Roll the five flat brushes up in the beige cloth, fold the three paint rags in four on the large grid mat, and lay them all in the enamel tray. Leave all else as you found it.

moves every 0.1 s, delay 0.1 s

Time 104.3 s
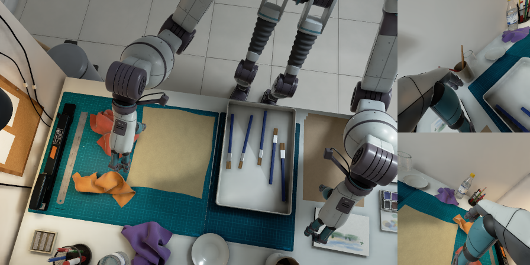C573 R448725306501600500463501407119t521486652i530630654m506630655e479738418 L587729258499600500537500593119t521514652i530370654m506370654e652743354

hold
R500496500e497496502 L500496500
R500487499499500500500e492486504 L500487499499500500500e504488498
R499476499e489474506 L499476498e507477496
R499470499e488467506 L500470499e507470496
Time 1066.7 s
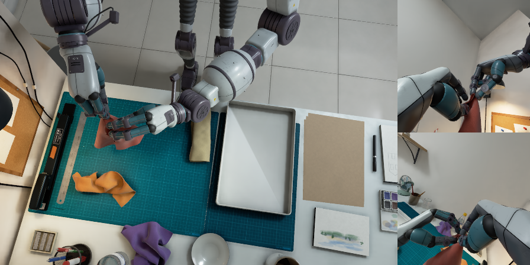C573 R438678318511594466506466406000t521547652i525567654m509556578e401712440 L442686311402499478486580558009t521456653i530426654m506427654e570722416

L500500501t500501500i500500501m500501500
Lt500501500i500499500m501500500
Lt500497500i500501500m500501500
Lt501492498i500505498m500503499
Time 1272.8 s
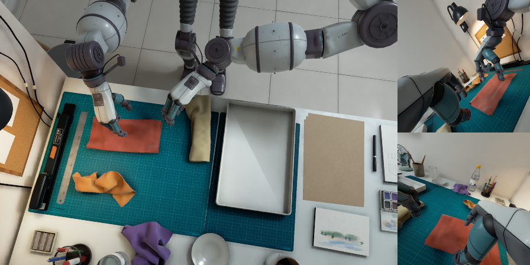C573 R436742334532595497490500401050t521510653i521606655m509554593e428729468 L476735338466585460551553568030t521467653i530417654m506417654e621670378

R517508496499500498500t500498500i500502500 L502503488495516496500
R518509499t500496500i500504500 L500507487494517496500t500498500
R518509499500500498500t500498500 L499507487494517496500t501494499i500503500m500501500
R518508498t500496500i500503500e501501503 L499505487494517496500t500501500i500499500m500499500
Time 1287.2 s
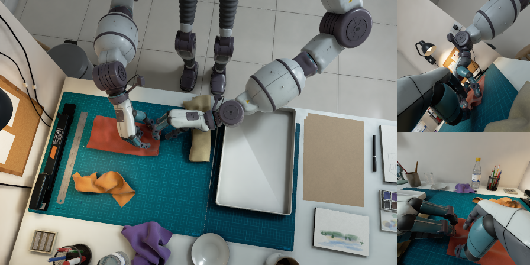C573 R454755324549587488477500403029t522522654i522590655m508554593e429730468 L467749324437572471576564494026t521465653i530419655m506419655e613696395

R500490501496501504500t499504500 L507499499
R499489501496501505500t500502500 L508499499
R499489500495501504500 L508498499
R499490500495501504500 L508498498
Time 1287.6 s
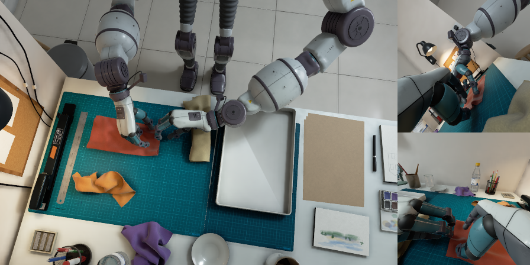C573 R454752324544588484476494403026t521526654i522590655m508554593e430730470 L469749324437572470576564494026t521465653i530419655m506419655e614695396

R500492496497500504500t500502500i500498500 L506499499
R500495489501498503500
R499498482503497502500 L501501500
R498499480504497502500t501506499i501495499m500500499
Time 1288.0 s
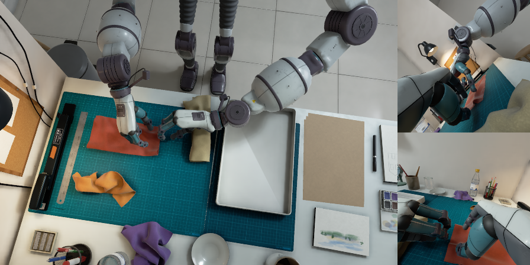C573 R454748323540589480476489404024t521527654i522589655m508554593e430730469 L472748324437572471576564494026t521465653i530419655m506419655e616694396

R499499480504497502500t500503500i500498500m500500501
R499497481504497502500t500504499i500497499m500500501
R499498481504497502500t501509498i501491498m500500498
R499498481503497502500t500502500i500498500m500501500
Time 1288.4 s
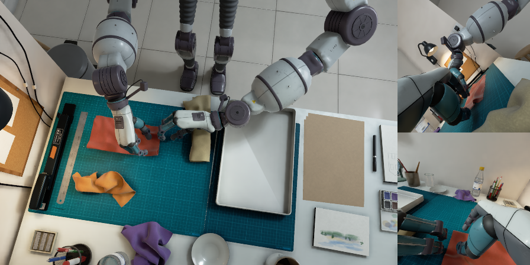C573 R453748315538591487481494402019t521531653i522586655m509554593e427728457 L472748324437572471576564494026t521465653i530419655m506419655e616695396

R499501485503498501500t500502500i500499500m500501500
R500505492502499501500t500511498i501491498m500500498
R501508498502500501500t500499501i500500501m500500501
R502509500t500504499i500497500m500499500
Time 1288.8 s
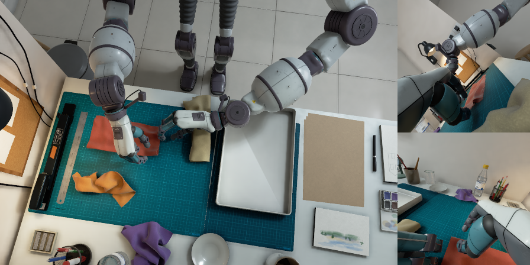C573 R453749308537593493484499401010t522537652i523580654m509555592e426725449 L472748323437572471576564494026t521465653i530419655m506419655e616694396

R502508500501500501500t499493502i499505502m500500502 L500499500
R502510500502500502500t500496501
R502509499
R502510499501500501500t500498500i500501500
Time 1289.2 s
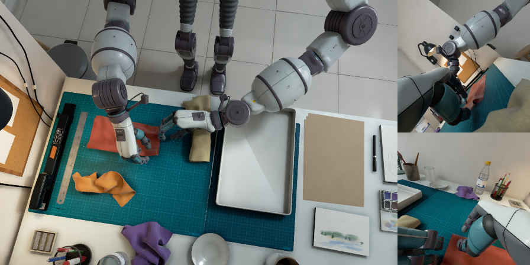C573 R454752308535594495484501401011t521536653i523581655m509554592e427725449 L472748324437572470576564494026t521465653i530419655m506419655e616694396

R501508500501500501500
hold
hold
hold
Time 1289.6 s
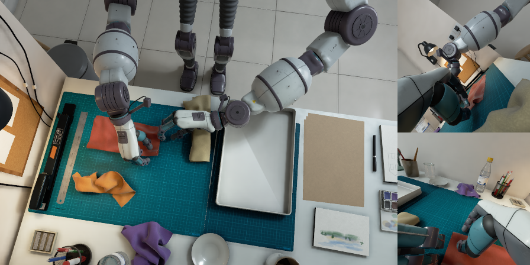C573 R454755308534594496484502401013t522534653i523582655m509555593e428725448 L472748324437572471576564494026t521465653i530419655m506419655e616694396

hold
hold
R500501500t500499500
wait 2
R500502501t500501500i500498500
Rt500505499i501494499m500500498
R501502501t500509498i501491498m500499496
Rt500509498i501491498
Rt500508498m500500496
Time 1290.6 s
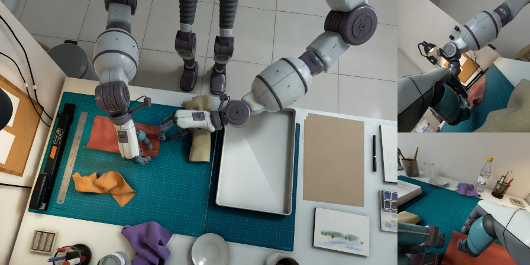C573 R454755309534594496484502401007t522537653i524577654m509554591e428725448 L472748324437572471576564494026t521465653i530419655m506419655e616694396

R500501500i500497499m500500496
Rt500503500i500498500m500500496
Rm500500496
Rt500502500i500498500m500500496
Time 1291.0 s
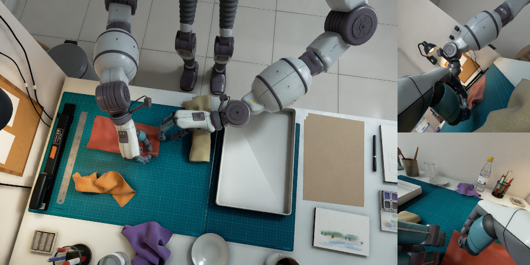C573 R454756309534594496484502401000t522545651i525571653m509554585e428725449 L472748324437572471576564494026t521465653i530419655m506419655e616694396

Rt500503499i500497499m500500496
R500500500t500504499m500500496
Rt500502500i500499500m500501497
R500500501t499498501i499503501
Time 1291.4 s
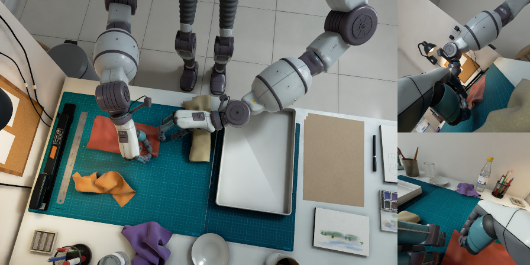C573 R454756309534594496484502401000t522547651i525568652m509554581e428726449 L472748324437572471576564494026t521465653i530419655m506419655e616694396

Rt499496501i499504501m500501501
Rt499497501i499503501m500500503
Ri500501501
Ri500499500m500500503
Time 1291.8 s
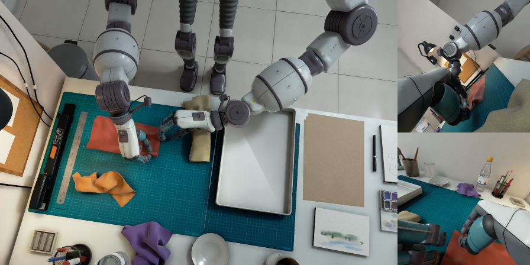C573 R454755309534594496484502401000t522546651i524572654m509555581e428726449 L472748324437572471576564494026t521465653i530419655m506419655e616694396

R500500501t500500501i500498500m500500501
Rt500501500i500497499
Rt500503499i500497499m500500498
Ri501497499m500501497
Rt500501500i500499500
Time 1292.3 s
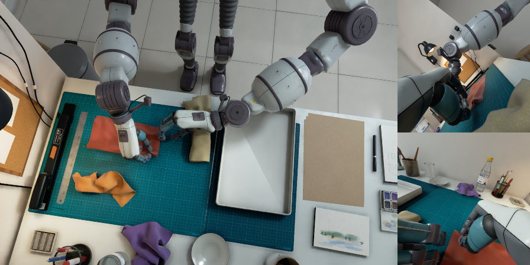C573 R454755309534594496484502401000t522547652i525570653m509555583e428726449 L472748324437572471576564494026t521465653i530419655m506419655e616694396

Rt500498501i500501501m500500499
Rm500499502
Rm500499503
R500501501t499500500i500499500
hold
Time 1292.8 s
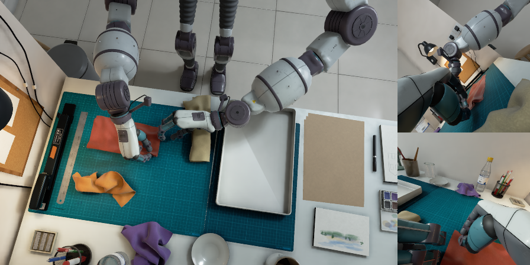C573 R454755309534594496484502401000t522547652i525570654m509555581e428726449 L472748324437572471576564494026t521465653i530419655m506419655e616694396

Rm500500501
Rt500501500i500498499
Rm500500499
R500500500t500502500i501497499
R500496500t500503499i501497499m500501497
R500491500t500504499i501496499m500501497
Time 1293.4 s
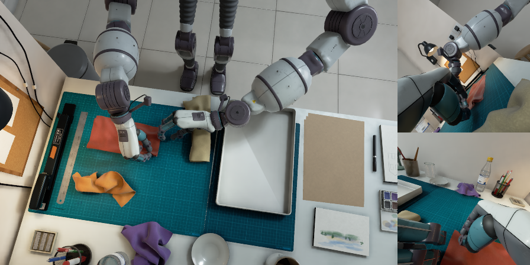C573 R454755310534594496484502401000t522548652i525568654m509555582e428726449 L472748324437572471576564494026t521465653i530419655m506419655e616694396

R499488500t500502499i500498499
R499488501t499499500i499500500
R499489502501500498500m500499502
R498489502502500496500m500499503
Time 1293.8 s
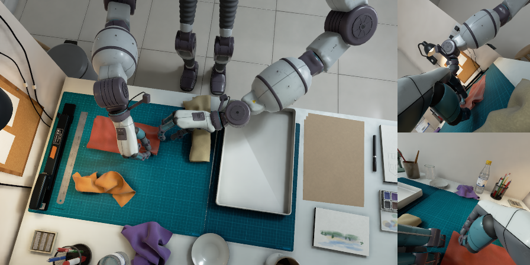C573 R454751310534594496484502401000t522548652i525568653m509556580e427725449 L472748324437572471576564494026t521465653i530419655m506419655e616694396

R497490502502500495500
R497490502501500494500m500500502
R497491502502500494500
R497490502502499495500
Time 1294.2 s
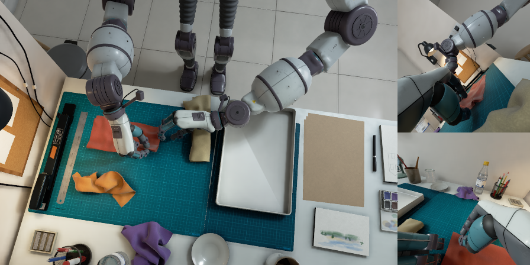C573 R453746311541591498484505401000t522548652i525568654m509555583e426725448 L472748324437572471576564494026t521465653i530419655m506419655e616694396

R497490502502499495500t500501500
R497491502501500495500t500502500i500499500
R498494501501500496500t500499501i500502501m499499510
Rt500500501i500500501
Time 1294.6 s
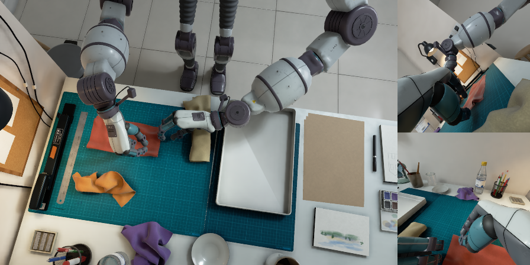C573 R452743312546589500485508401000t522548652i525568654m509555583e424724447 L472748324437572471576564494026t521465653i530419655m506419655e616694396

Rt500501501i500499501
Rt500503501i500497501m500501502
Rt500496500i500503500
R500502500499500501500
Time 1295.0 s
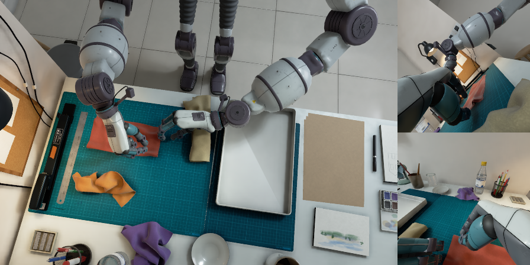C573 R452742312548588501486509401000t522549653i525568656m508554593e424724447 L472748324437572471576564494026t521465653i530419655m506419655e616694396

R500505499499500502500t500499500i500501500
R501506499499500503500t500498500i499502500
R501506499499500503500t500498500i499503500
R501506500499500503500t500493500i499507500
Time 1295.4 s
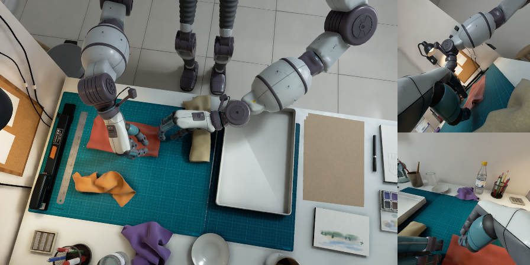C573 R452744311545589500486507401000t521545653i524570655m508555593e424724447 L472748324437572471576564494026t521465653i530419655m506419655e616694396

R501506500499500503500t500499500i500501500
R501506500498500503500t500497500i500503500
R501506500498500503500i500501500
R502506500499499502500t500495500i499505500
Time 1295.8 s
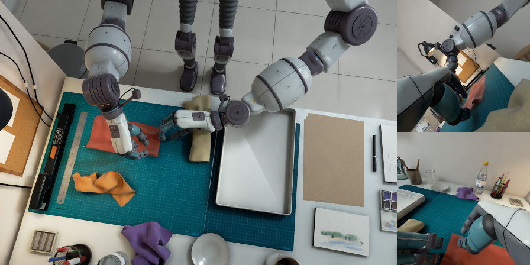C573 R452746311542591498485505401002t521542653i524574655m508555593e425725448 L472748324437572471576564494026t521465653i530419655m506419655e616694396

R502505499499499502500t500499500i500501500
R501506499499500503500t500496500i499504500
R501506500499500503500t500499500i500501500
R501506500499500502500t500495500i499505500
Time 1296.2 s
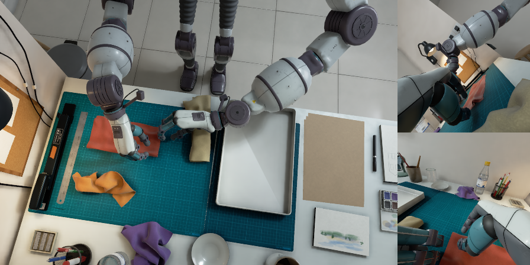C573 R453749311538592497486503401008t521538653i523578655m508555593e425725449 L472748324437572471576564494026t521465653i530419655m506419655e616694396

R501507500499500502500t500499500i500501500
R501508500t500496500i499504500
R501507499500500501500t500499500i500501500
R502507499500500501500t500496500i499505500
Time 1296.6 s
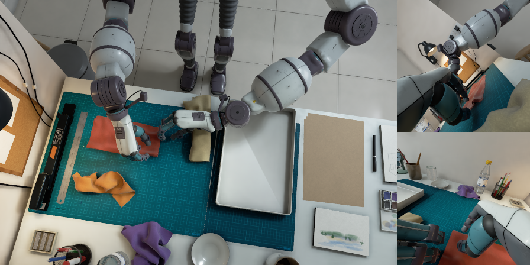C573 R453752311536593496486501401013t521535653i523581655m508555593e426725450 L472748324437572471576564494026t521465653i530419655m506419655e616694396

R502507500500500501500t500499500i500501500
R502508500500500501500t500496500i499504500
R501507500500500501500t500493500i499506500
R501505500500500501500t500492500i499508499
